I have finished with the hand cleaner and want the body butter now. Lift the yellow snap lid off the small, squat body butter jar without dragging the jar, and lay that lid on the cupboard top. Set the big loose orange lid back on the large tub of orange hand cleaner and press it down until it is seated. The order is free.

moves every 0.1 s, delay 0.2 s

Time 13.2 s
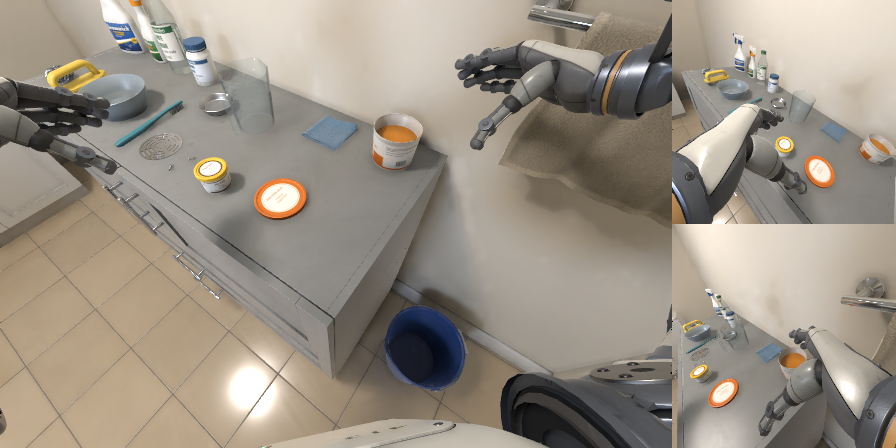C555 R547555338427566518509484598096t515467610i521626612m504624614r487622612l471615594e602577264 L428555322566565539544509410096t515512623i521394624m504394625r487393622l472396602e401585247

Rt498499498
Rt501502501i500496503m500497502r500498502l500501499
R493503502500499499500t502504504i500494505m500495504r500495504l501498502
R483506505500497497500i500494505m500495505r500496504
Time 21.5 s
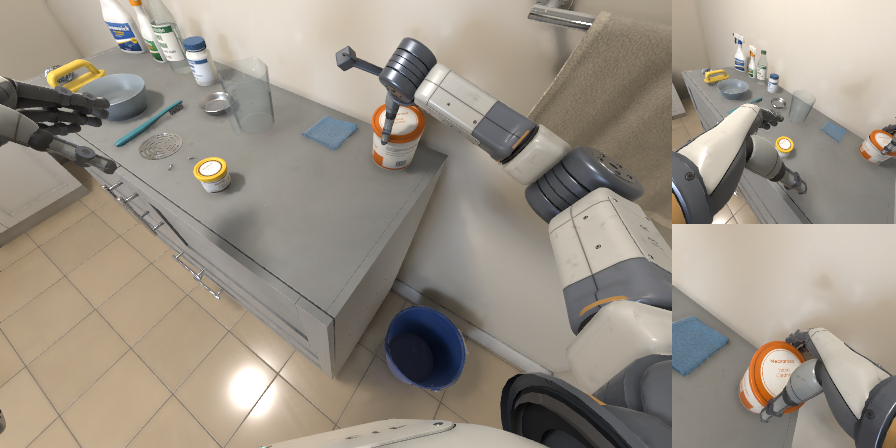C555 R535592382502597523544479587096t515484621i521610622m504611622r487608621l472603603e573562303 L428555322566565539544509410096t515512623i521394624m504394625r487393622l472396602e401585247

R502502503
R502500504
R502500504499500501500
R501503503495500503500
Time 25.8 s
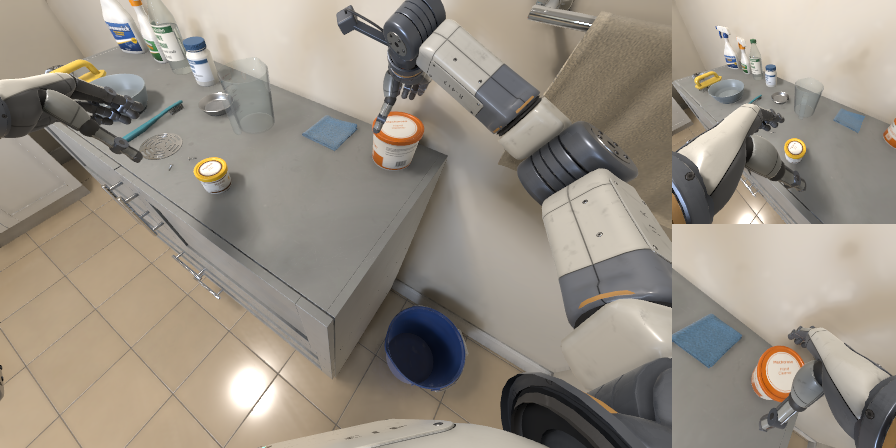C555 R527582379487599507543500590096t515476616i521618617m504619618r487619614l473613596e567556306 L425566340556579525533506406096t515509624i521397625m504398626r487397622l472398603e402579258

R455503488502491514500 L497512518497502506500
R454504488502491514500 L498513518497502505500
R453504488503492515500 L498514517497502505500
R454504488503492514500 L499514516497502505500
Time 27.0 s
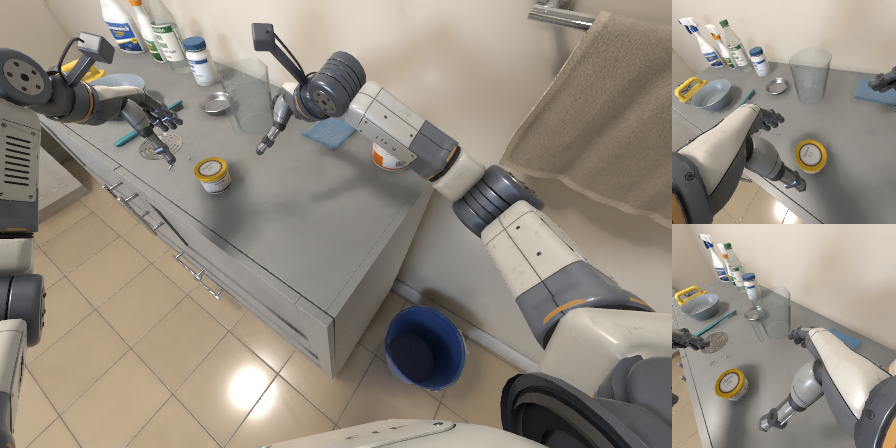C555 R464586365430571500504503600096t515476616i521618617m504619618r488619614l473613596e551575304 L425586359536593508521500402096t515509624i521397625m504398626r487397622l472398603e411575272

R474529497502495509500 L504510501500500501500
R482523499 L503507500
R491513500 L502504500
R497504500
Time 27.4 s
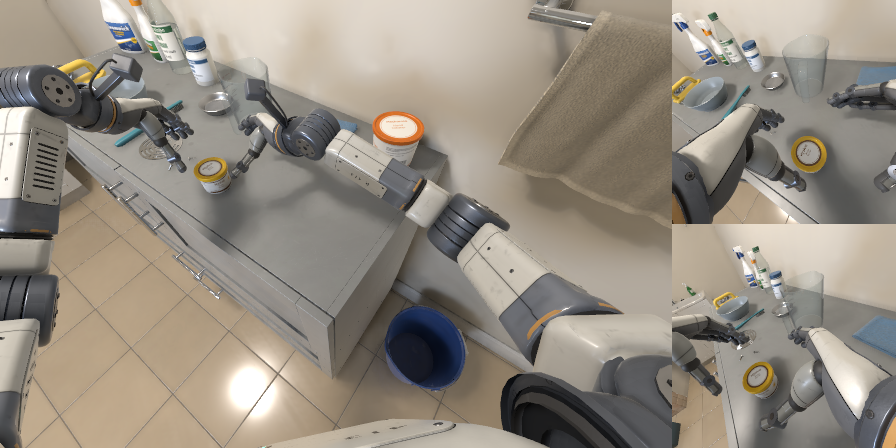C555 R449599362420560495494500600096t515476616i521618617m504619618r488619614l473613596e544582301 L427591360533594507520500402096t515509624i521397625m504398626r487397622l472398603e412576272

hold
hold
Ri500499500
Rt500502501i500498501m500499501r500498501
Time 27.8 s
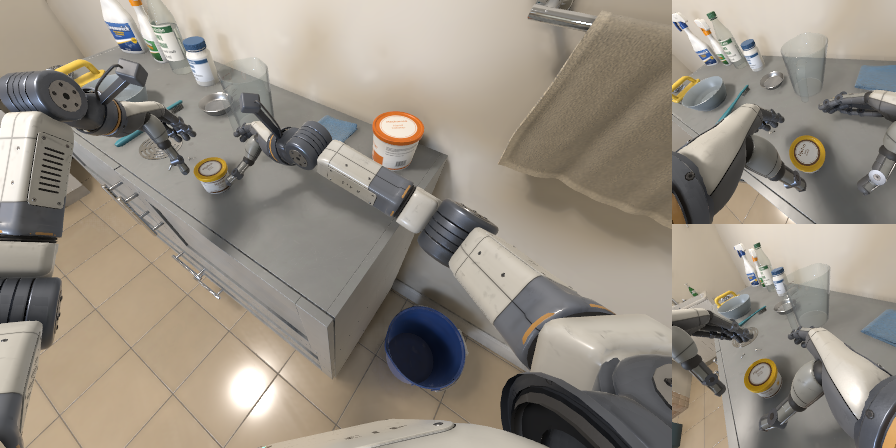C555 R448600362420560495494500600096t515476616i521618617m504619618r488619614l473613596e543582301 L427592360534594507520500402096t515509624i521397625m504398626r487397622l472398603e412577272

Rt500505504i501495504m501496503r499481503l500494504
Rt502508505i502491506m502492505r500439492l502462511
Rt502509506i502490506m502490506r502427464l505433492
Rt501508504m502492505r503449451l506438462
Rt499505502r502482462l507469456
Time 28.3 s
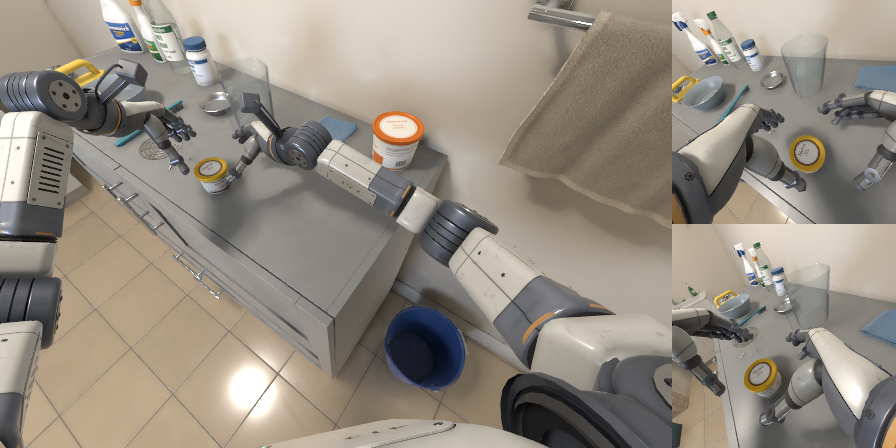C555 R448600362420560495494500600096t517483621i523610623m505611623r488558605l472569607e543582301 L427592360534594507520500402096t515509624i521397625m504398626r487397622l472398603e412577272

Rl502494473
Rm500499500l500500489
Rt499500500r500500498
Rl500500498
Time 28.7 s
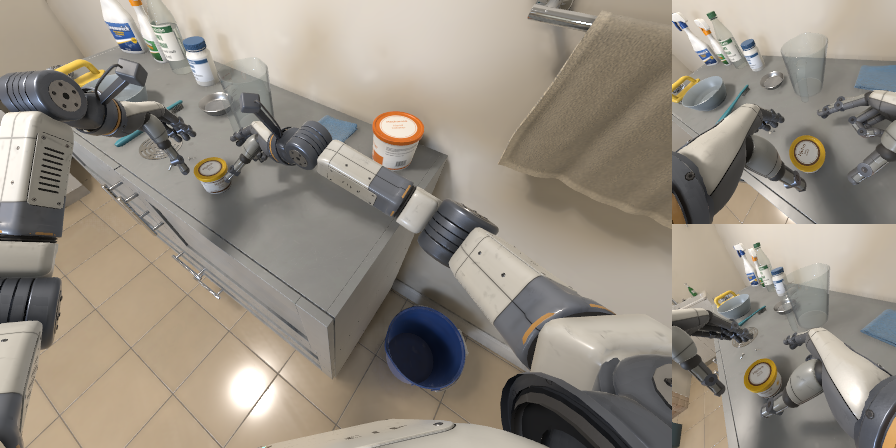C555 R448600362420560495494500600096t516488623i524606624m507607626r490540567l479538562e543582301 L427592360534594507520500402096t515509624i521397625m504398626r487397622l472398603e412577272

hold
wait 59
R496506500t500505501i500495501m500495500 L503503500499500503500t500496501i500503501r500501500l500501501
R490513500 L506506500499500505500t500489503i500506502m500502500
R485520499t500505501i500497501m499500500 L510511501499501508500t500495501i500503501m500501500r500501500
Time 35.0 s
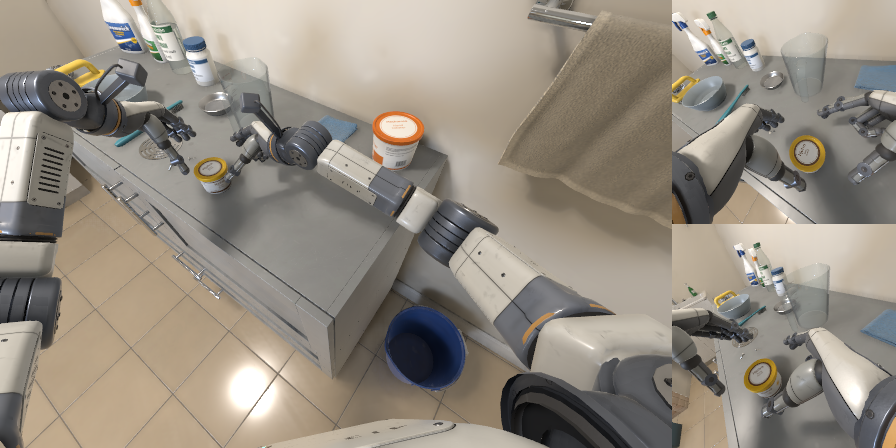C555 R448601363420560495494500600096t515489623i524605625m507605625r490540566l479539560e542582301 L427592360532595506520500402096t515508624i521398625m504398626r488397622l472398603e412577272

R481522499t500501500i500499500m500499500 L512515501498501510500t500491502i500505501m500502500
R481520499 L511517500498500511500t500486501i500508501m500504500
R483515499t500499500 L508517500498500510500t500483501i500508501m500505500
R485512499m500499500 L505515500499500506500t500487501
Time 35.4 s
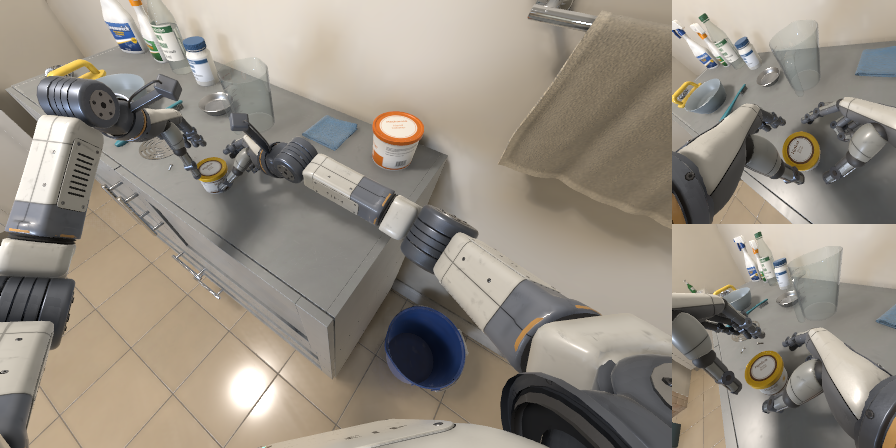C555 R440610362420560495494500600093t515493624i523600625m506602625r490540566l479539560e534584299 L431598360518598504520501402077t515496627i521408628m504400626r488398622l472399604e414578273

R488509499 L502513500t500518497i500486497m500497500
R492506500 L501513500t500523496i500483496
R495505501 L501514500t501523495
R497502501e498495502 L500507500t501512497i500495499
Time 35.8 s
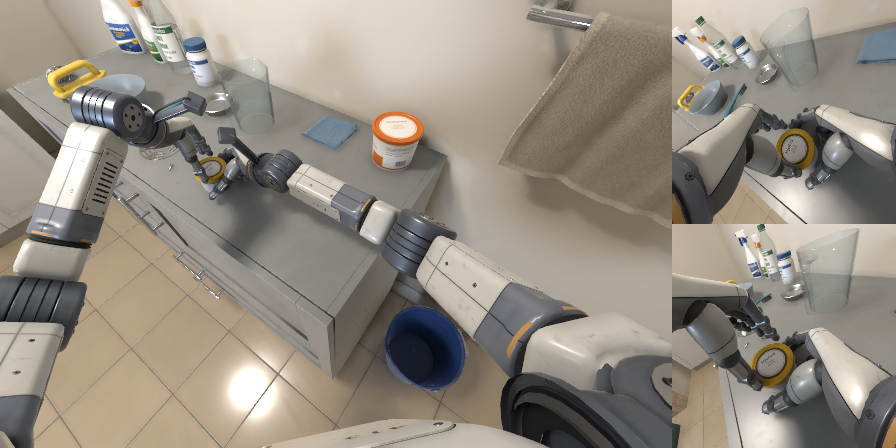C555 R435614362420560495494500600094t515492624i523601625m506601625r490540566l479539560e528583298 L432603361513599503520501402087t514504625i521404627m504400626r488398622l472399604e415580273

Re500496502
R500501500499500500500l500501499 Lt500497501
Lt500493503
Lt500493502
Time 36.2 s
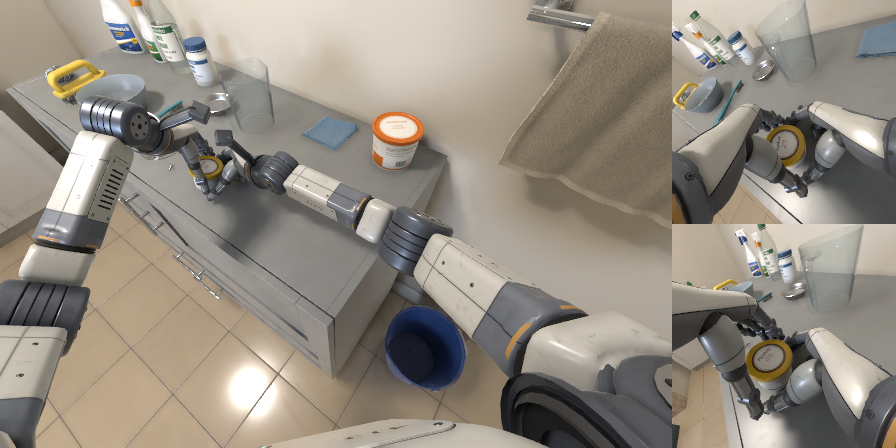C555 R434615362420560495494500600094t515492624i523601625m507601625r490540566l479539560e528582298 L432605360513599503520501402096t515515622i521399626m504399626r488398622l472399604e415581272

hold
L499500501
R496500500l501500501 L496500502
R492500501 L492500503
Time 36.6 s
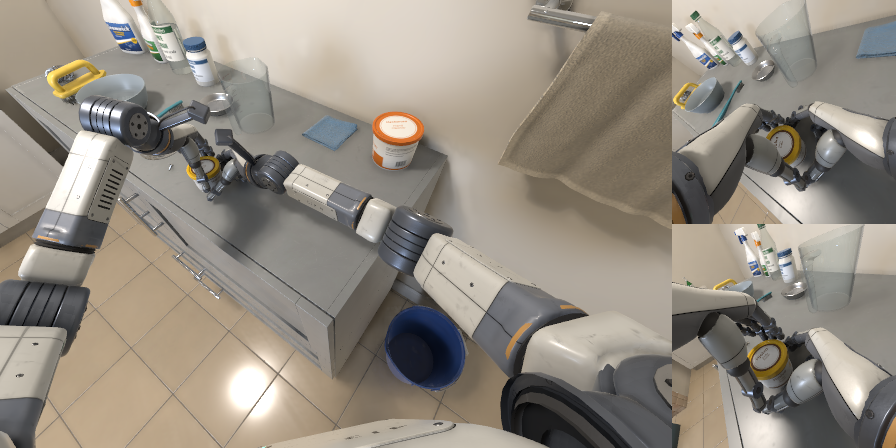C555 R434615362420560495494500600094t515492624i523601625m507601625r490540566l478539559e528582298 L432605361513599503520501402094t515508624i521399626m504399626r488398622l472399604e415581272

R490500502e489490502 L490500503
R491500502l500499500e490489503 L491500503
R494500501500500500500 L494501502
hold
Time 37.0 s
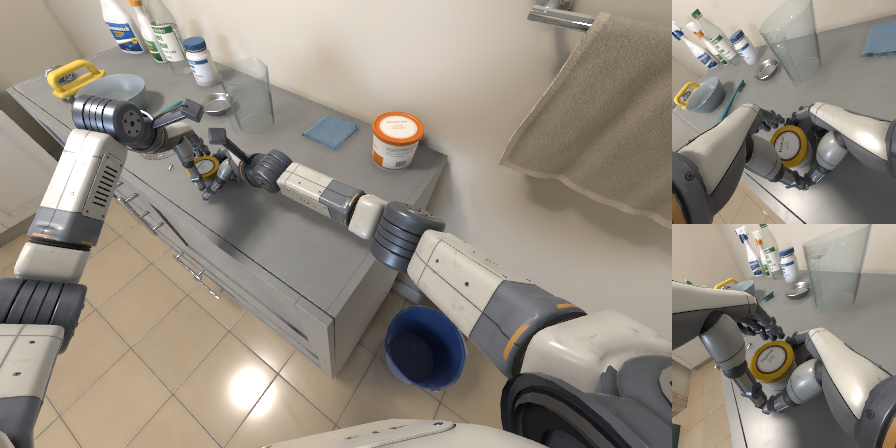C555 R431615363420560495494500600094t515492624i523601625m506601625r490540566l479539560e523579299 L429605362513599503520501402093t515507624i521399626m504399626r488398622l472399604e415580272

hold
hold
Rt500513500i500487500m500488500l500501500 Lt500487500i500511500m500511500r500512500l501509504
hold
Rt500511500i500489500m500488500 Lt500489500i500509499m500511500r500512500l500509504
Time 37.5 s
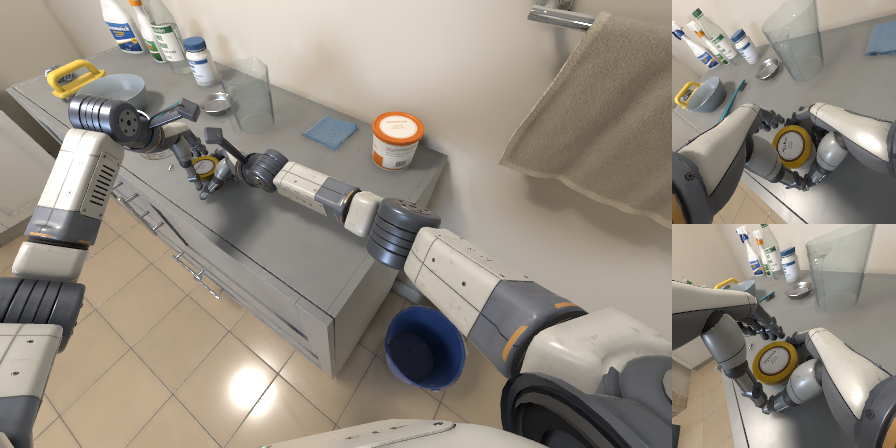C555 R430615363420560495494500600087t515496625i523597626m507598625r490540566l479539560e523578299 L428605362513599504520501402087t515504625i521402626m504402626r488401622l472401605e415580272

Rt500511500i500488500m500488500 Lt500498500i500508499m500512500r500512500l500509502
Rt500513500i500488500m500488500 Lt500504500i500510500m500512500r500511500
Rt500505500i500499500m500499500 Lt500489500i500503500m500500499r500502500
Rt501521497i499494499m499493498r500501498l500500498 Lt502464495i500510500m500501499
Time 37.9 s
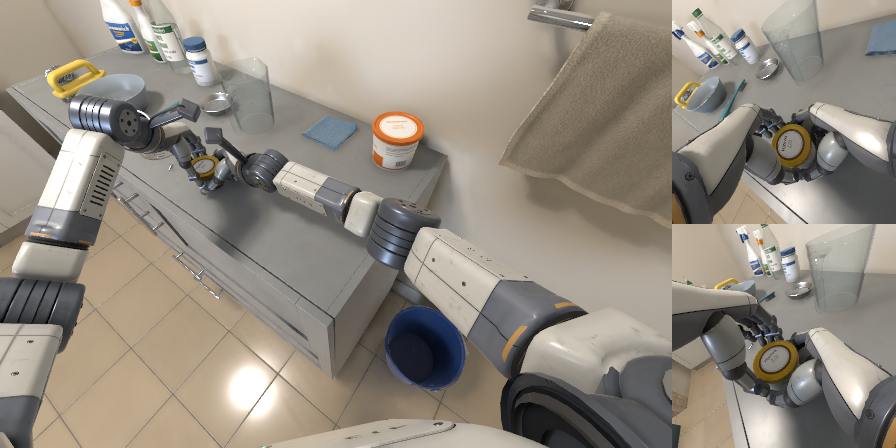C555 R430615363420560495494500600057t515510625i524581626m507583626r490540566l478539560e523578299 L428605362513599503520501402067t515498624i521414625m504418626r488418622l473414609e415580272

Rt503542489i499483497m499484495r500500497 Lt504445486i500520498m500506498
Rt505550482i498473495m499474492r500500497l501500497 Lt505445482i499529496m500513497
Rt504547483i498472495r500500497 Lt505447481i499535494m500519496r500502500l500502500
Rt505550480i497467492m499468490r500500497l501501498 Li499537494m501520496r500505500l500504500
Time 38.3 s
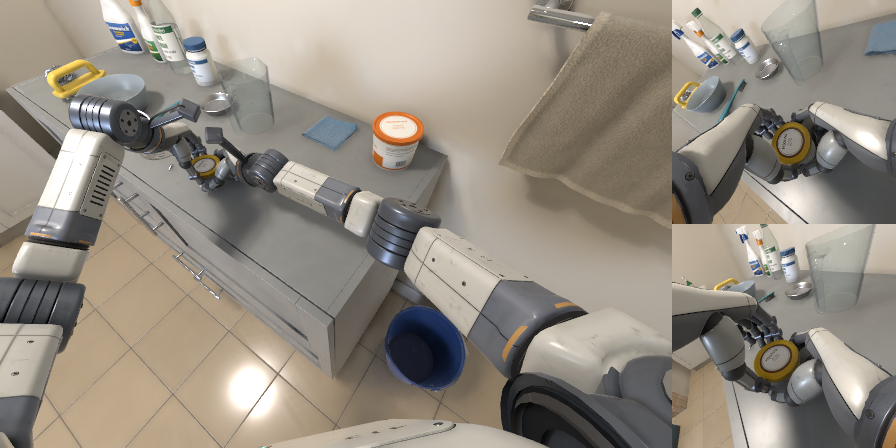C555 R430615363420560495494500600054t515515624i524584625m506585625r490540563l478539557e523578299 L428605362513599503520500402061t515488624i521410625m504415625r488416622l473415609e415580272

Rr500500497l501501498 Lm501519496
Rr500500497l500500498
Rt505548481i498469493m500471491l500500498 Lt505451483i499534494m501517496
Rt504544484i499472494m500473492r500501497l500500498 Lt504455486i499531495m501515497
R500502499t503538489i499475496m500476494l500501498 L500499501t503460489i499527496m501514497
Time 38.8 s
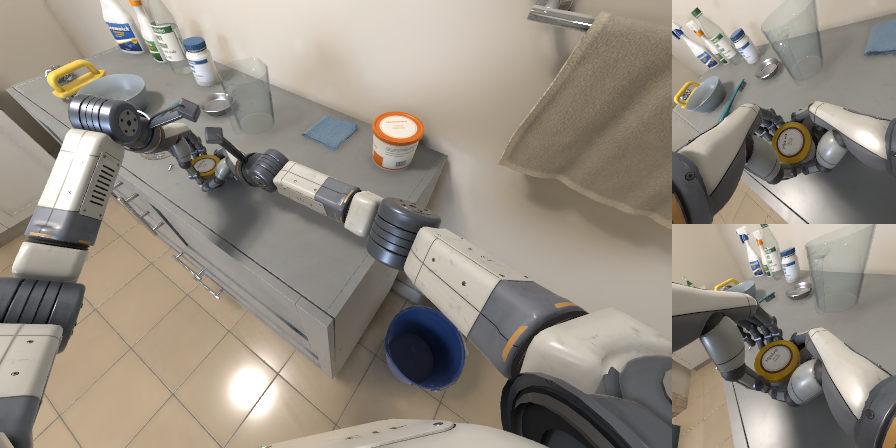C555 R430615363420560495494500600054t515515624i524583625m506584625r490540559l479540553e523578299 L428605362513599503519500402060t515489625i521411625m504416625r488421622l473419609e415580272

R500505498t502536490i498477496m500477494l500501498 L500498501t503462491i499525498m501513498
R501507498t502534491m499478495r500501499 L500496501t503464492m501512498
R501509498t501533491i498479496m499479495l500501499e501499501 L500495502t503465492i499523498m501511498
R501510498r500501499e501498502 L500493503t503466493
R502511497t501540488i497475496m499476494r500501499e500500501 L500491503t504459489i499527497m500514497
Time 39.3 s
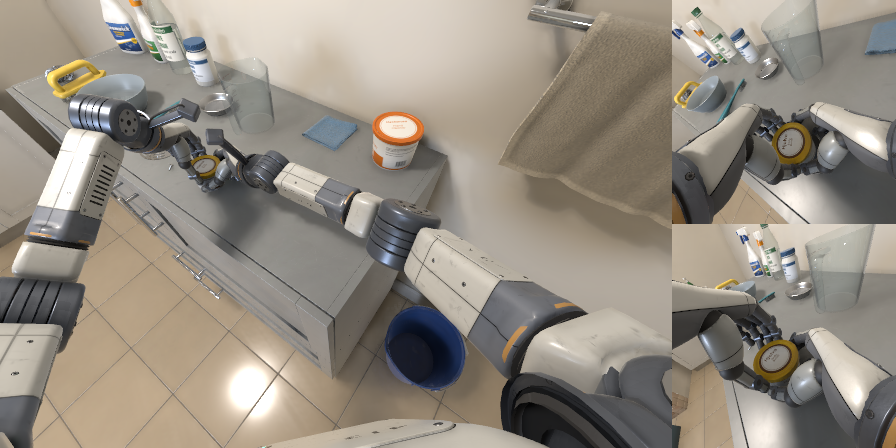C555 R430615363420559496494499600054t516514624i524583625m507584625r490541557l478541551e523578299 L428605362513599503520500402061t515490625i521412625m504416625r488421622l473419609e415579273

R502512497t502547483i497471494m499473492r499501499e500500500 L500490503t505451485i499531496m500516497
R502514497t502550480i497469493m498471491 L500488503t506449483i499532495
Rt502550480m498470491 L499493503t506451484m501509498
R501515497r500501500 L502494504t506471488i501518495m501512498r500509500l500510500
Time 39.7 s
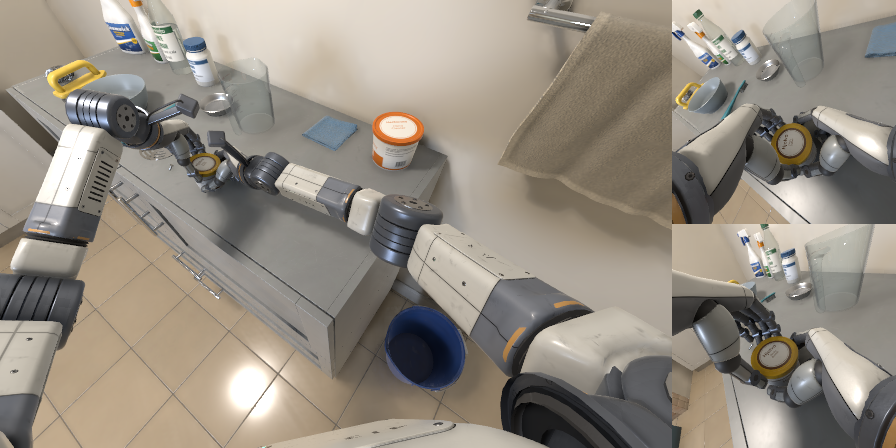C555 R431615363419559496494498600054t517514624i525583625m508584625r490542556l478542551e523577300 L428602362513599503520501402047t513483624i520418625m503424624r488421622l473419609e414578274

Rt503549481i496472494m498473492 L503493502t501508505i501498501m500500501r500501500l500501500
R501515497t502546484i496474495m498475493e498500500 L503491501t501517508i501494502m500496501r500498500
R501513497t502542486i497476496m497477494 L502490501t501512507i500498502m500502501r500512500l500512500
R500510498t501539488i497477496m498478495 L502487502t501522506i500487502m500492501r500498500l500498500
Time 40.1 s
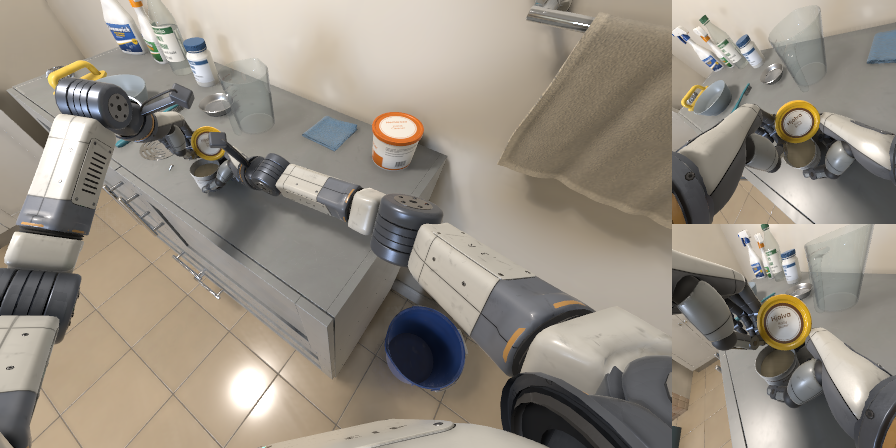C555 R431615363419559496494498600054t518515624i525583625m508584625r490543556l478542551e524576301 L427598363513599504520501402000t514451616i521440622m504433623r488425622l472423609e414576275

R500507499t501538489i497478496m498479495 L501487501t501528505i500486502m500491502
R499504499t501536490i497479497m498480496e499495502 L501490501t502528502
Re499495502 L500495501t501517501
R500504499 Lt500502500
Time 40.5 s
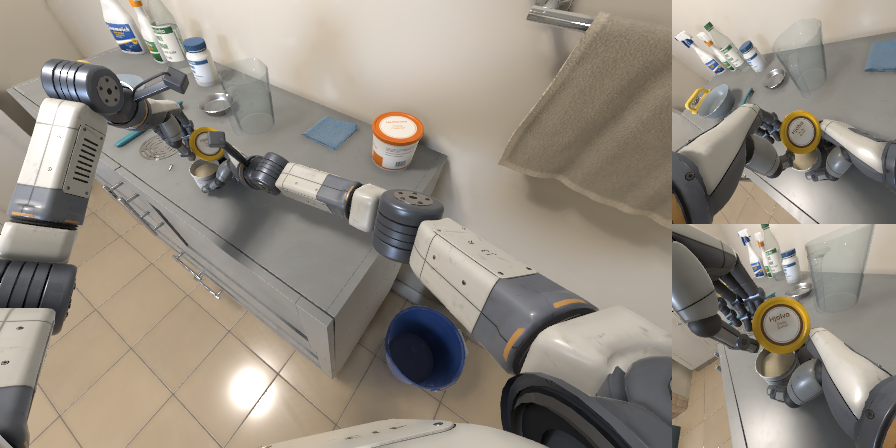C555 R430615363420560496494499600054t517514624i525583625m508584625r490543556l478542551e524575301 L428592363513599504520501402046t515485625i521424625m504423625r487422622l472420610e415574276

Rt502540488i498478496m498479495 Lt500495500
Rt503543486i497476496m498477494 Lt500494500
R500500500500500500500
hold
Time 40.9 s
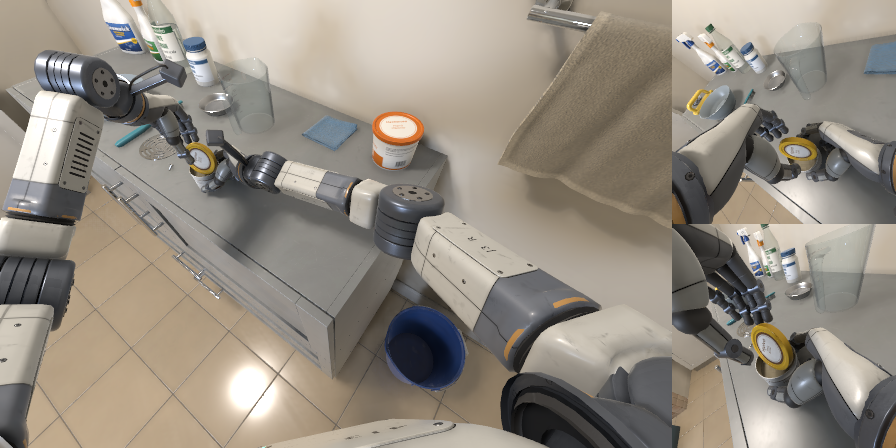C555 R430615363420560496494499600054t516514624i525582625m507584625r490543556l478542551e524574301 L428592363513599504520501402049t515487624i521423625m504422626r487421622l472420609e415573276

L500500500
hold
hold
L501500500499503499500t500495500i500505500m500506500r500505500l500504500
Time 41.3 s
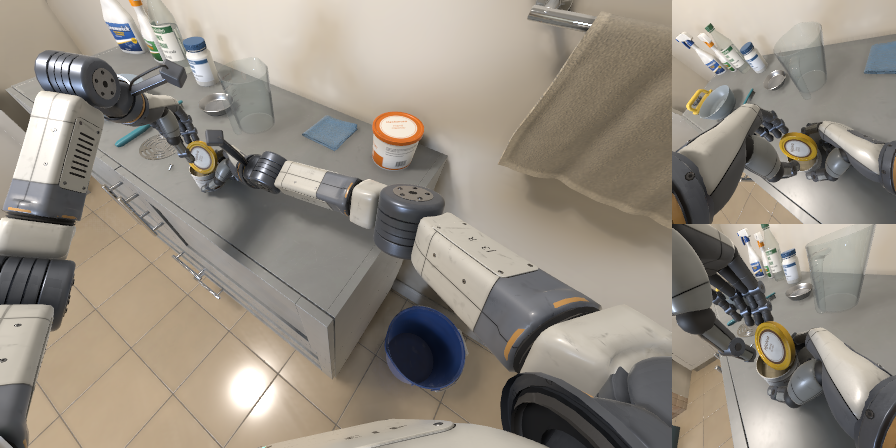C555 R430615363420560496494498600054t516514624i524582625m506584625r490543556l478542551e524574301 L428592363513599503520501402047t515485625i521423625m504422626r487421622l472420609e415573276

L502501500497506499500
L503502500496509498500t500495500i500505500m500506500r500505500l500504500
L505503499494512498500t499496500i500504500m500499500r500505500l500504500
L505503499493513498500t499496500i500503500l500504500
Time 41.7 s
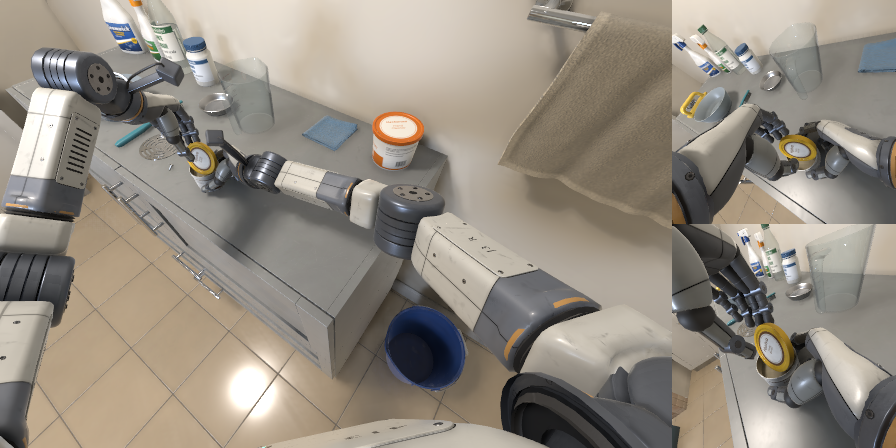C555 R431615363420560496494498600054t516514624i524582625m506584625r490543556l478542551e524574301 L429592363515599499512497401038t516480625i521427625m504427626r488426622l472423609e415572278

L504501500494512498500t500496499m500503499l500503500
L504502499495510498500t501492498i500504499m500506499l500502500
L504502499497507498500t501491498i500505499m500507499r500502499
L503503499498504499500t500496500i500503500m500503500
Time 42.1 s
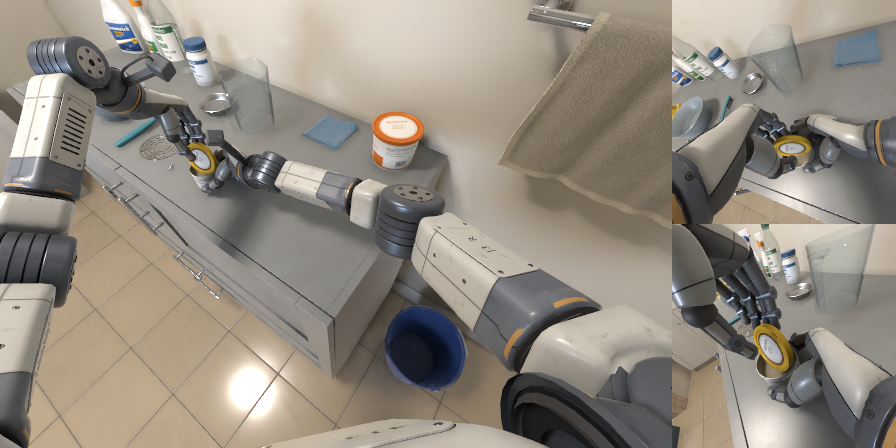C555 R431614363420560496494498600054t516514624i524582625m506583625r490543556l478542551e524574301 L430592362516598486492488401026t516473623i521432625m504431625r487429622l472428609e418567282

R499502500 L502503499t499505502i500497501m500499501r501501500
Lr501501501
hold
Lt500502500
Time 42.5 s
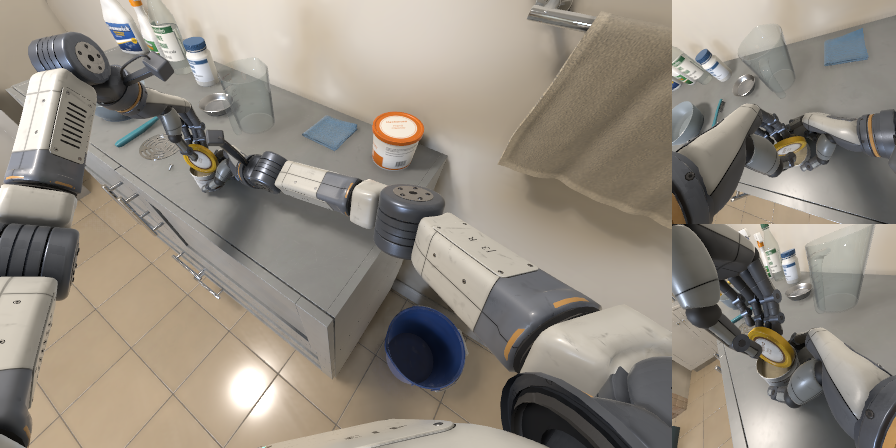C555 R430615363420560496494498600054t516514624i524582625m506583625r490543556l478542551e524574301 L431593362516598485490486401028t515474625i521431626m504431626r488430622l472428609e419566282

hold
L499501501
hold
hold
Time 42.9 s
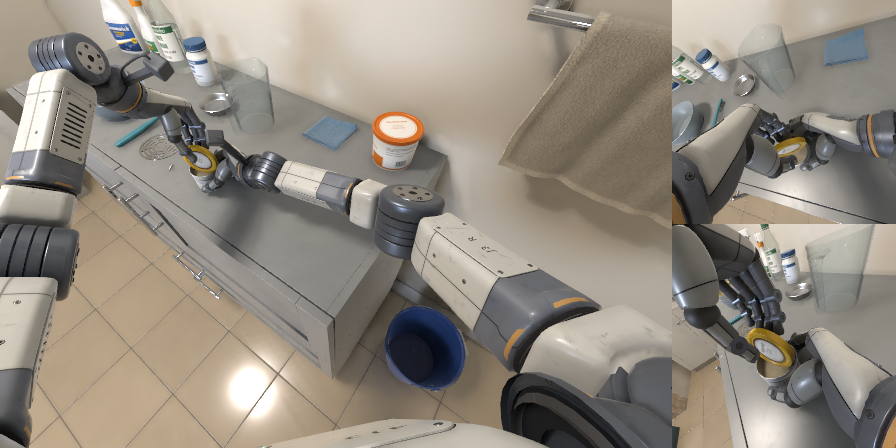C555 R430615363420560496494498600054t516514624i524582625m506583625r490543556l478542551e524574301 L431593362516598485490486401031t515476625i521430626m504431626r488430622l472428609e419566282

hold
Lt500494500i500506500m500506500r500506500l500505500
hold
Lt500494500i500506500m500506500r500506500l500505500
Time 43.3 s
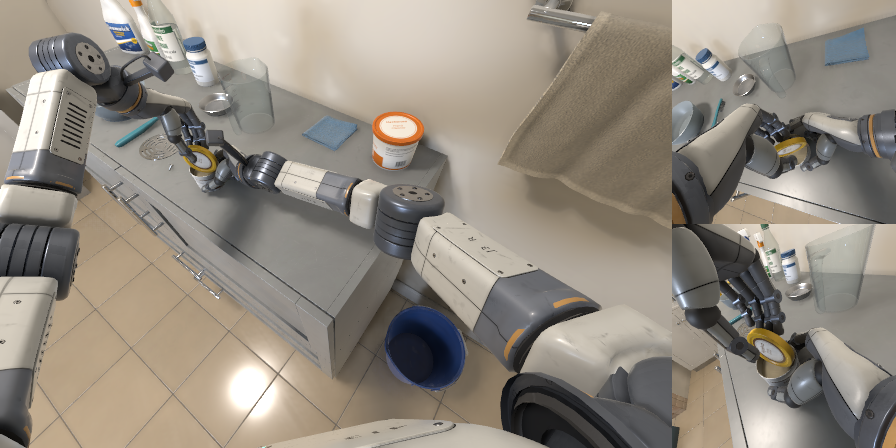C555 R430615363420560496494498600054t516514624i524582625m506583625r490543556l478542551e524574301 L431593362516598485490486401028t515475625i521432626m504432626r488432622l472429609e419566282

Lt500495500i500506500m500506500r500506500l500506500
Lt500495500i500506500m500506500r500506500l500506500
Lt500495500i500506500m500506500r500506500l500506500
Lt500495500i500507500m500506500r500506499l501506500
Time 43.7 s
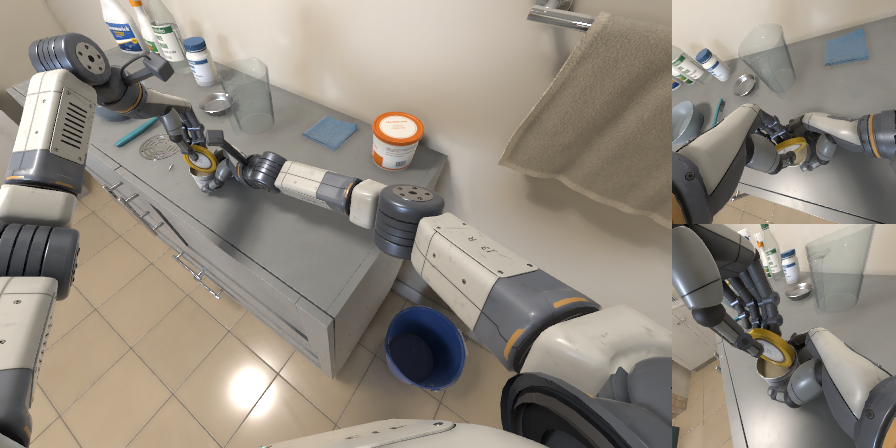C555 R430615363420560496494498600054t516514624i524582625m506583625r490543556l478542551e524574301 L431593362516598485490486401011t515467625i521441626m504441626r488441622l472438610e419566282

Lt500494500i500507500m500506500r500506499l501506500
Lt500494499i500506499m500506499r500505500l500506500
Lt500497499i500503499m500502499r500507500l500508500
Lt501492497i500505498r500501500
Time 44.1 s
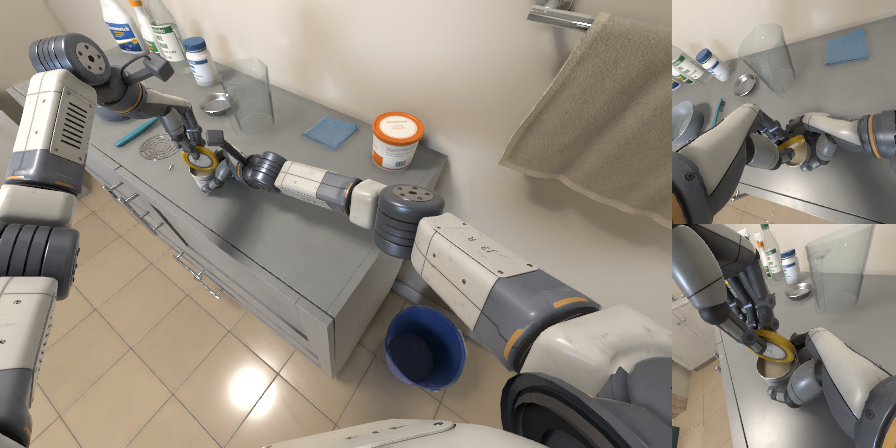C555 R430615363420560496494498600054t516514624i524582625m506583625r490543556l478542551e524574301 L431593362516598485490486401001t515463625i521447626m504448626r487447622l472446610e419566282

Lt501487495i499507497m500501498r500502499
Lt501485494i499508496m500503498r500502499
Li499509497
Lt500487496r501503499
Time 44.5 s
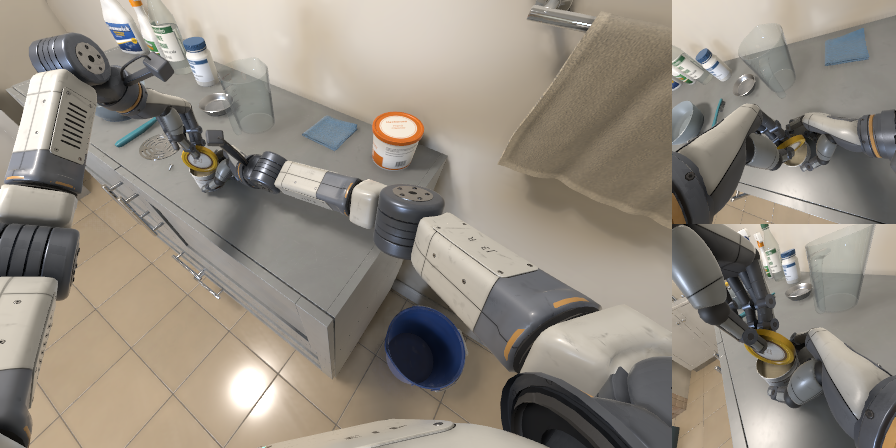C555 R430615363420560496494498600054t516514624i524582625m506583625r490543556l478542551e524574301 L431593362516598485490486401000t516462624i521446626m504448625r487448622l472451610e419566282

hold
hold
L499497500
L499494501
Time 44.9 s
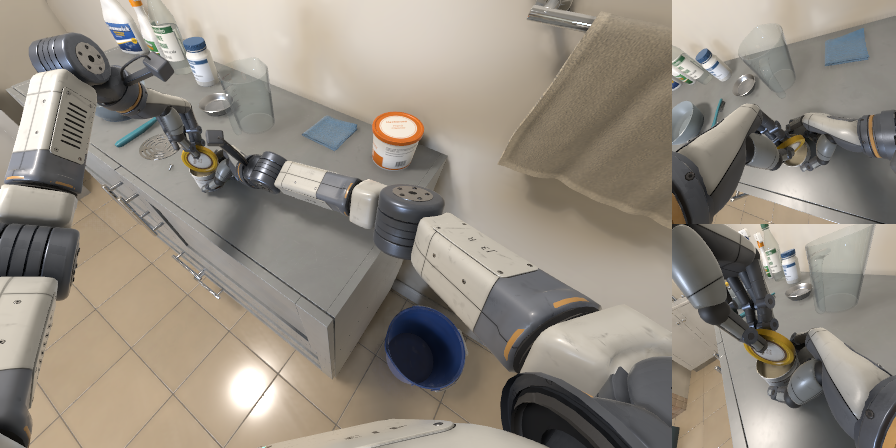C555 R430615363420560496494498600054t516514624i524582625m506583625r490543556l478542551e524574301 L431593362516598485490486401000t515462624i521447626m504449624r488449622l473451610e419566282

L499489501
L500487500
L501485500
L501487500
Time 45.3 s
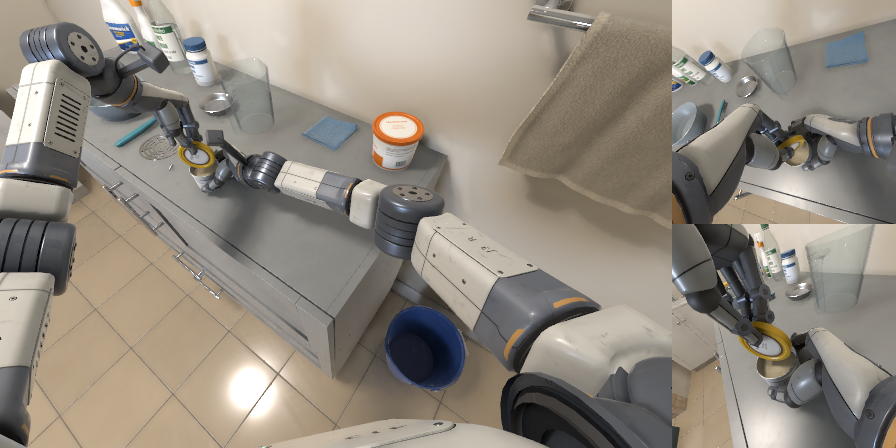C555 R430615363420560496494498600054t516514624i524582625m506583625r490543556l478542551e524574301 L431589362516598485490486401000t515462625i521447626m504449624r488449622l473451610e419564283

L500493500m500501500
hold
L500500501
hold
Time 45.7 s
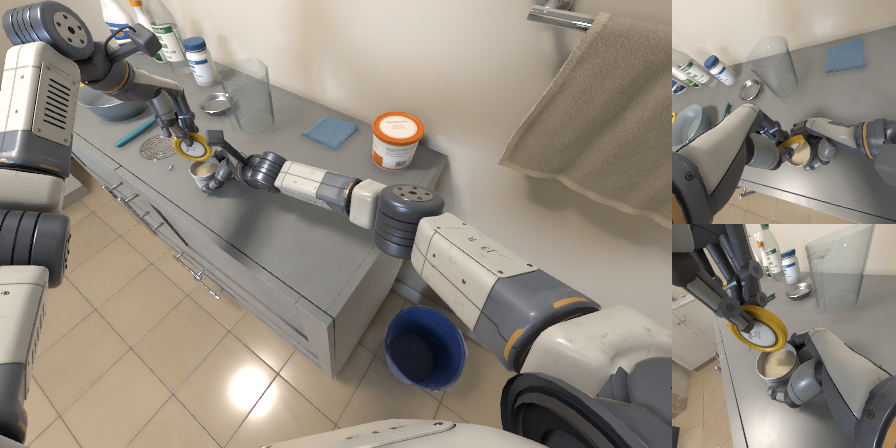C555 R430615363420560496494498600054t516514624i524582625m506583625r490543556l478542551e524574301 L431585362516598485490486401000t515462624i521447626m504448625r488449622l473451610e419562284

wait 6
R500500500t501523496i499488499m500488498
Rt500501500i500499500m500499500
Rt500498500i500502500m500502500
Rt500497500i500504500m500504500
R500499500t500488499i500511500m500511500r500499502l500499501
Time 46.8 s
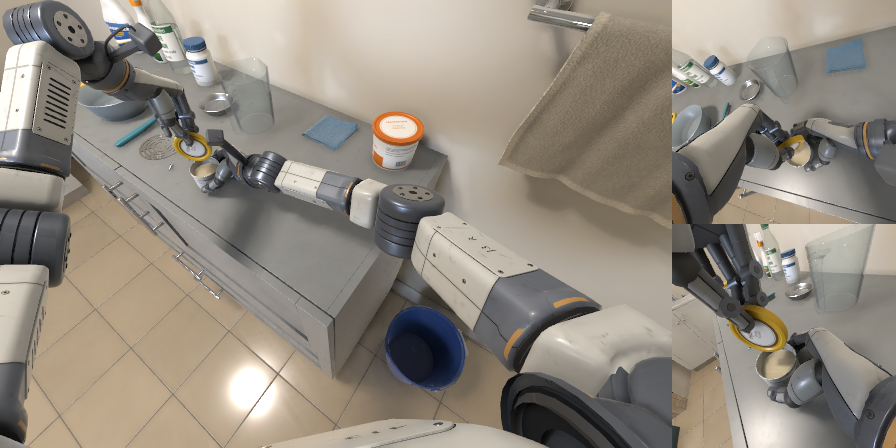C555 R431615363420560496494499600059t516511624i524584625m506585625r490543556l478542551e524574301 L431585362516598485490486401000t515462624i521447626m504448625r488449622l473451610e419562284

Rt500478499i500517500m500523500r500500504l501498505
R503496500t499484500i500512500m500521500r500499504l500499503 L501500500
R509492500t499494500m500507500r500497504l501499505
R520485501i500499500m500495500r500498504l501499504
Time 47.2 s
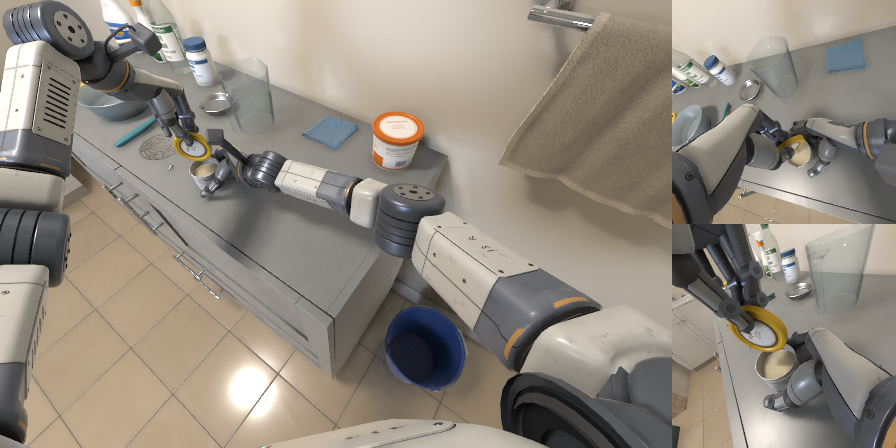C555 R431614363420560496494499600096t516492624i524600626m507605625r490543560l478540554e525574302 L431585362516598485490486401000t515462624i521447626m504448625r488449622l473451610e419562284

R530478501t500502500m500492500r500499505
R538473501t500501500l500500502e547489511
R542472498
R544474495500499499500r500500501l500500501
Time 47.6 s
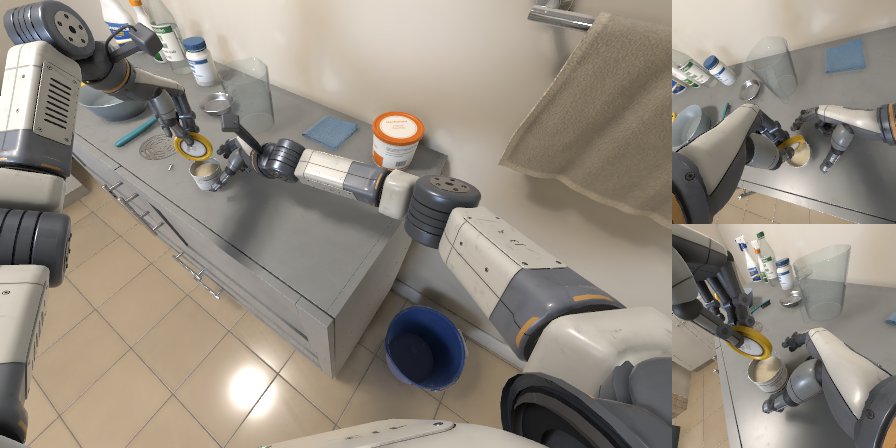C555 R443605363420560496494499600091t515494624i524599626m506600625r490540565l479539558e541572306 L431585362516598485490486401000t515462624i521447626m504448625r488449622l473451610e419562284

R544475494500498498500 L501500499
R544476493501496496500 L508500495499499499500
R545477491501495495500 L516500491498496498500t499487495r500503498
R545478490500495495500 L522500488495492496500
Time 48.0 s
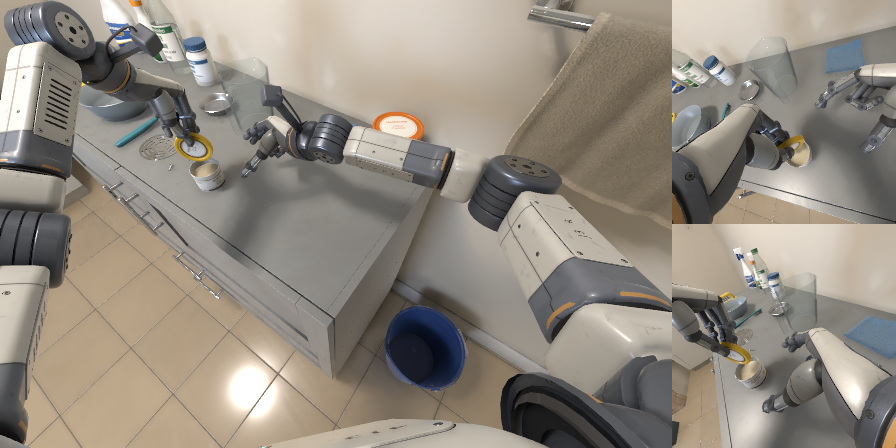C555 R463594361422562495492498600090t515494624i524599626m506599625r490540566l479539559e562565306 L433585361517597484491486401000t515462624i521447626m504448625r488449622l473451610e419563283

R545478490500495494500 L526500486493489494500
R545480489500495494500 L528500486492487493500
R545482488500495495500 L529501486492486493500
R546485487501495495500 L529502487492486493500
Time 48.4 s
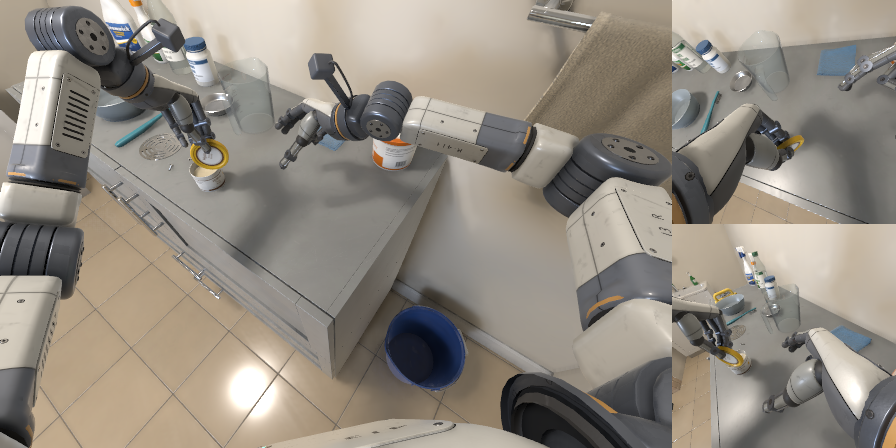C555 R485583355428569490485499599090t515494624i524599626m506599625r490540566l479539559e579555301 L446585354529593479507476403000t515462624i521447626m504449625r487450621l473451610e420568283

R547487486501495494500 L529503488492487493500
R547488485500495494500 L530505489491487493500
R546489485500495495500 L530506490491486493500
R548489485501495495500 L531507492491486493500e510508501
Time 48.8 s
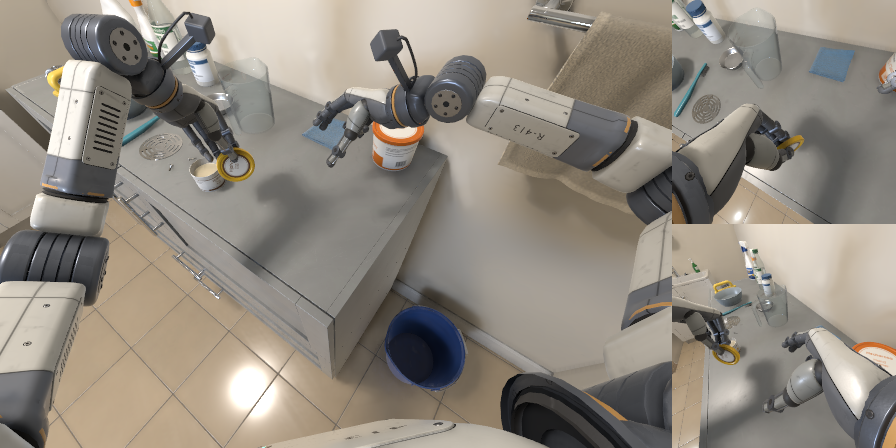C555 R503578350434574487480499598090t515494624i524599626m506599625r490540566l479539559e594551290 L457586349541588475521464409000t515462624i521447626m504449625r487450621l473451610e424573283

R548489485501495495500 L531507493492486493500e506505501
R546489485500495495500 L530510495492486493500e509506501
R545489485500496494500 L530513496492486492500
R538491488500496495500 L527516496492487493500
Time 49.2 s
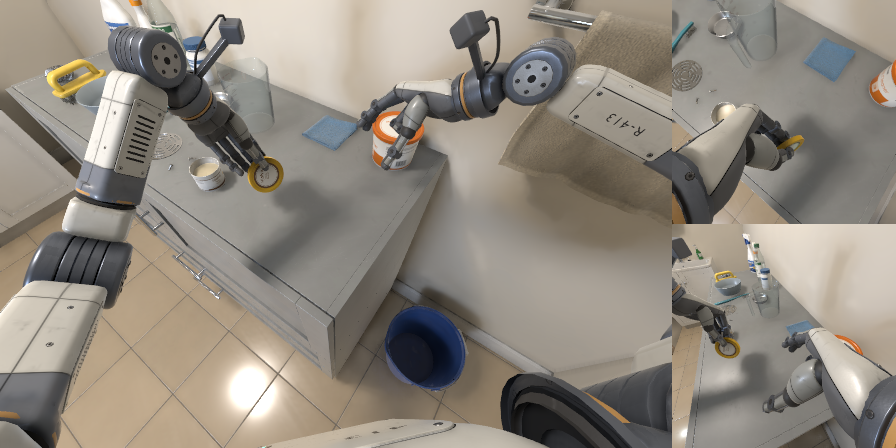C555 R524573342441579484474500596090t515494624i524599626m506599625r490540566l479539559e604548277 L471589346556579476535451421000t515462624i521447626m504449625r487450621l473451610e429575284

R528493491500497497500 L524521496492487493500e507510498
R515497496 L517525498492487494500e502510495
R505499499 L510525498493488494500
L505519499496493496500
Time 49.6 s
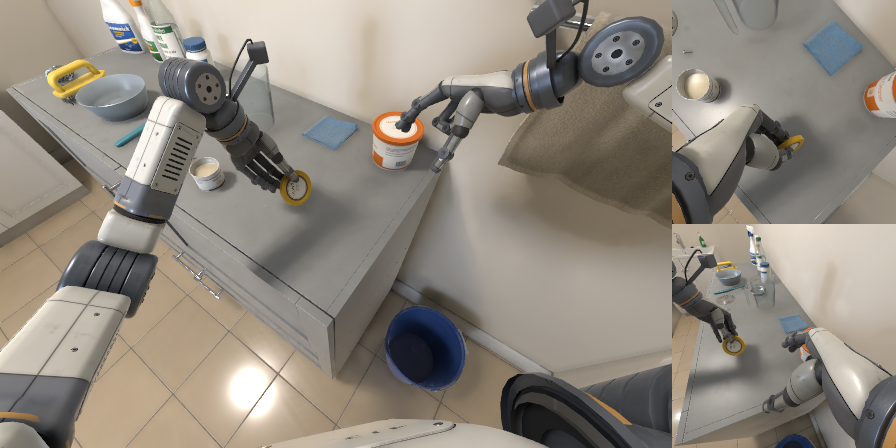C555 R537571338445582482470501596090t515494624i524599626m506599625r490540566l479539559e608547269 L482598344568570479544438435000t515462624i521447626m504449625r487450621l473451610e433580283

L501511500
L499505500
L499502500
hold
